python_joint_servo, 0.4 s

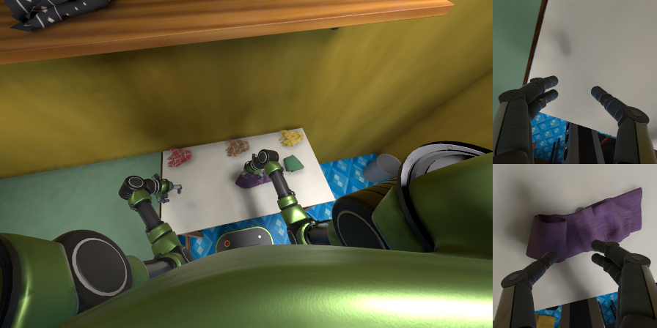R joints -7 -4 96 36 -80 106, 443 -117 70, -1 -4 -100, -20 -98 4, 49, tips 0 -34 146, 12 33 146, -12 33 147. L joints 29 -6 103 40 -101 89, 407 319 106, -1 0 -100, 36 -93 0, 50, tips 0 34 145, 12 -33 146, -12 -33 146. Torso joints 740. Base. Head -11 63. Camera 94 -12 945, 45 -9 -89, -19 -98 0
right.servo_j([-0.121, -0.075, 1.671, 0.634, -1.397, 1.846])
right.gripper.move(0.049)
right.move_thumb(0.000, -0.034, 0.146)
right.move_index(0.012, 0.033, 0.146)
right.move_middle(-0.012, 0.033, 0.147)
left.servo_j([0.500, -0.101, 1.796, 0.706, -1.757, 1.550])
left.gripper.move(0.050)
left.move_thumb(0.000, 0.034, 0.145)
left.move_index(0.012, -0.033, 0.146)
left.move_middle(-0.012, -0.033, 0.146)
torso.move(0.740)
base.move(0.000, 0.000, 0.000)
head.move(-0.192, 1.098)

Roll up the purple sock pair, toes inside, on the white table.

right.servo_j([-0.304, -0.018, 1.638, 0.438, -1.271, 2.216])
right.gripper.move(0.051)
head.move(-0.193, 1.098)
